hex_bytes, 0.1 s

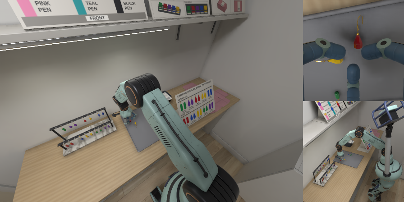R -183 699 496, 9 100 3, 15 -4 99, 24, tips 0 -20 133, 17 10 132, -17 10 133. Base. Camera 739, 0 70 72, 100 0 0

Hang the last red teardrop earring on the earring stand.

7F98228658278547DCD52800800800800800800800800800800800800
